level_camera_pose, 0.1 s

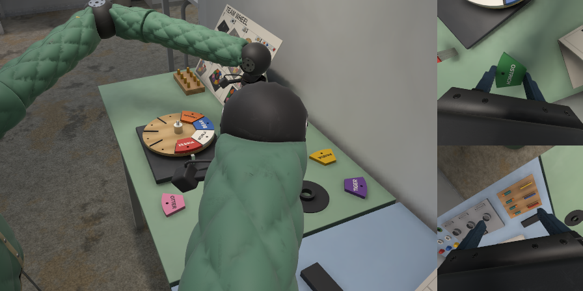R 43 419 315, 0 100 0, -15 0 99, 110. L 94 626 937, 0 100 0, 40 0 92, 56. Base. Camera 706, 0 60 80, 100 1 0
R511605329500600500485500599110 L523657484500600500540500592056 B500500500

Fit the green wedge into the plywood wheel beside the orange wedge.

L515655488500600500569500572047
